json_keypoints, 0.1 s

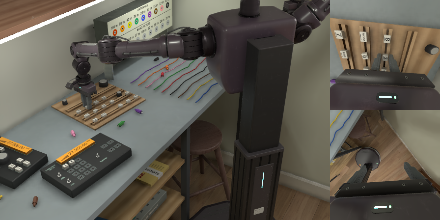R 326 -393 329, 0 0 -100, 0 -100 0, 110. L 449 595 34, 0 0 -100, 85 53 0, 22. Base. Camera -1244 736 1038, 81 -25 -53, -31 -95 -3
{"right": {"points": [326.3, -393.3, 449.2, 326.0, -328.3, 329.2, 326.0, -458.3, 329.2]}, "left": {"points": [449.3, 595.2, 154.4, 467.0, 606.3, 34.4, 430.9, 584.0, 34.5]}, "base": [0.0, 0.0, 0.000]}

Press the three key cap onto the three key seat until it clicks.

{"right": {"points": [326.1, -393.4, 449.3, 325.8, -328.2, 329.3, 325.9, -458.2, 329.2]}, "left": {"points": [449.1, 595.2, 154.5, 457.3, 600.4, 34.5, 440.3, 589.9, 34.5]}, "base": [0.0, -0.1, 0.000]}
